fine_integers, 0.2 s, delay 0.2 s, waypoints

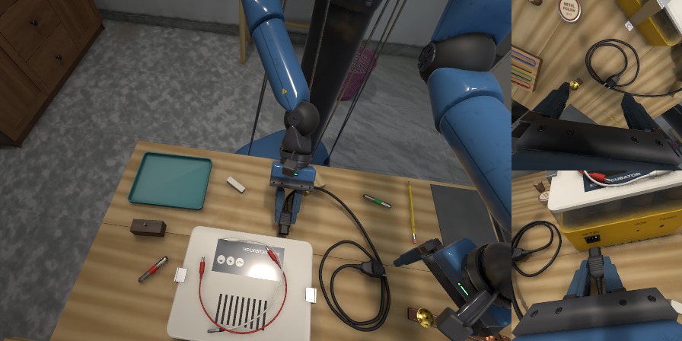R 447 148 54, 68 30 -67, 41 -91 0, 26. L 479 409 174, 4 1 -100, -54 -84 -3, 94. Base. Camera 666 175 628, -43 -23 -87, -53 85 4
44671,14761,5386,-26621,-5635,-11893,2573,47862,40901,17378,-29956,8873,-496,9400,0,0,0

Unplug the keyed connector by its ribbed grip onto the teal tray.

44732,14501,6111,-26622,-5649,-11881,124,47865,40894,17385,-29957,8873,-498,9400,-20,26,-4
